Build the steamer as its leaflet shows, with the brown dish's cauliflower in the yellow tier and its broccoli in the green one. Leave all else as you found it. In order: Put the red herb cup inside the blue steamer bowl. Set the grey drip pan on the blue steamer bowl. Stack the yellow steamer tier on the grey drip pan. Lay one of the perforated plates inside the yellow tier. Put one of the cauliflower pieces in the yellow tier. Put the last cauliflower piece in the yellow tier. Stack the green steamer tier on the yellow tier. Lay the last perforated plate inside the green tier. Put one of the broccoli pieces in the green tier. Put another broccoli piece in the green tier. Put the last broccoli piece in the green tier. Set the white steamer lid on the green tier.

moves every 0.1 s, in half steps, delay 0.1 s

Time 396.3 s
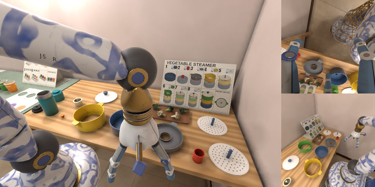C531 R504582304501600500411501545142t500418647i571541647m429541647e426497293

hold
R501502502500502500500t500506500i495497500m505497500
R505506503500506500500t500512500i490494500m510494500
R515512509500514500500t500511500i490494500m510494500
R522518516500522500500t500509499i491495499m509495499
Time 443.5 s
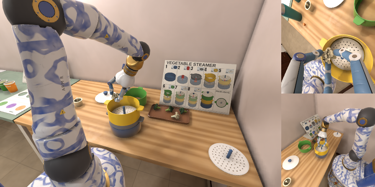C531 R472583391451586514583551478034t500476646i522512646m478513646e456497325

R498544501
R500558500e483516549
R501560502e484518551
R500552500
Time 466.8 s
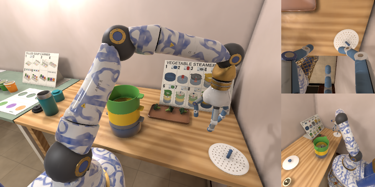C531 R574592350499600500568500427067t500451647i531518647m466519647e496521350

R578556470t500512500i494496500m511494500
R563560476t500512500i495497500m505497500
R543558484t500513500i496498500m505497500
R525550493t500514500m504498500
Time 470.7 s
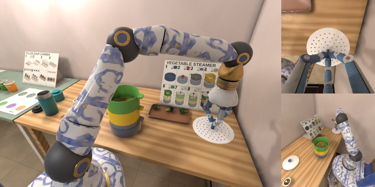C531 R569585352501600500568500426006t500489646i509505646m490506645e485513348

R406448538e416460480
R404450540e419464475
R404454540e424466465
R404456540e430470456
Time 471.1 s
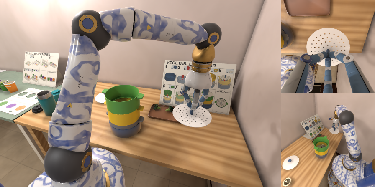C531 R548574361501600501568500426006t500489646i509505646m490506645e467504342

R404456540498498501500e438472450
R403456538e446476444
R401458539e453480443
R401458539e460486450
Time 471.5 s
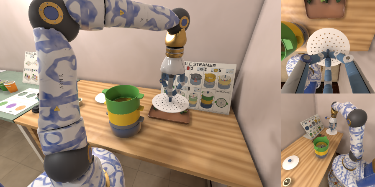C531 R527565369501600501568500427006t500489646i509505646m490506645e454499329

R402458541e457492465
R400460541
R398466542
R398472542
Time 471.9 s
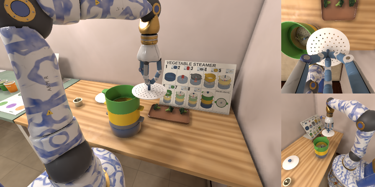C531 R506556378500600500568500427006t500489646i509505646m490506645e443499325

R400484541
R407500537
R425520531
R448538521
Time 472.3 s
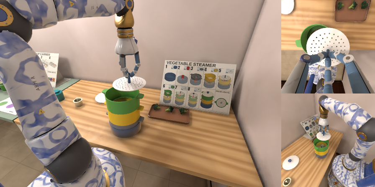C531 R485555387500600500568500427006t500489646i509505646m490506645e431502326

R470542513
R487532505
R496518501
R500508500
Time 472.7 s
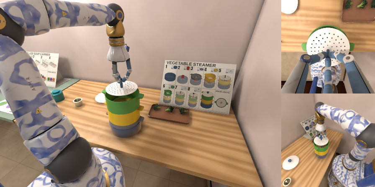C531 R480562389500600500568500427006t500489646i509505646m490506645e427503327

hold
hold
hold
R502512499e502498496
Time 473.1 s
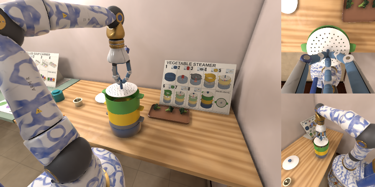C531 R480563389500600500568500427006t500489646i509505646m490506645e427503327

R502530499e502500499
R502552499e495504504
R500568500e493506508
R500566500e495504509
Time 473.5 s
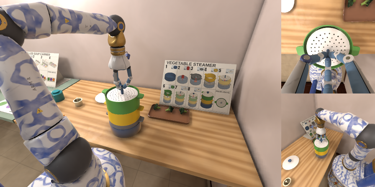C531 R480574389500600500568500427006t500489646i509505646m490506645e427504328

R502556499e497504510
R502538499e498502507
R500522500e498502504
R500510500e498502501
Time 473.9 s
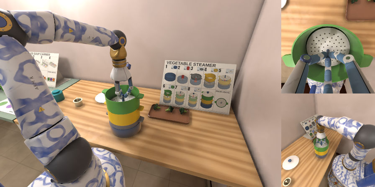C531 R480583389500600500568500427006t500489646i509505646m490506645e427505330

Re499500498
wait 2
R500500500t500511494i486492491m515492491
Rt500504498i495497497m505497497
R500498500t500499500i501500500m499500500
Rt500499500i501501500m499500500
R500500500t500498500i501501500m499501500
Rt500498500i502501500m498501500
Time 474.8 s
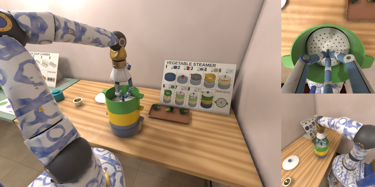C531 R480583389500600500568500427011t500486646i511506646m488507646e427505330

Rt500494500i506503500m495503500
Rt500492500i509505500m492505500
R500496500t500493500m494504500
R500486500i505503501m496502501
R500472500t500498501
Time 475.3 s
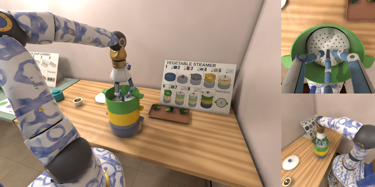C531 R480583389500600500568500427027t500478646i519511646m481511646e427504329

R500452500
R504440505500496500500t500496500i503502500m497502500
R517446515500490500500t500491500i508505500m492505500
R535462528500486500500t500487500i511507500m488507500
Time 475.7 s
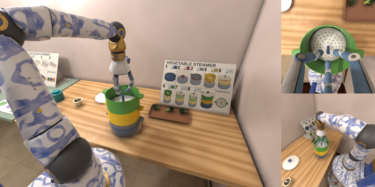C531 R480572390500600501570500429033t500475647i521512647m479512647e429503328

R555482548498480501500
R571498561500476500500t500494500i506503500
R580510569500474500500
R581518571502472499500
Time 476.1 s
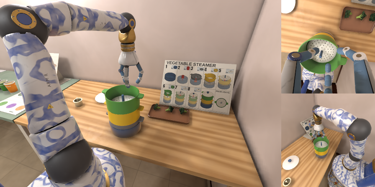C531 R494569401500600500580500441057t500464647i531518647m468518647e441506344

R581528571503472500500
R577536566503472500500
R574550562503472500500
R568564558503472500500
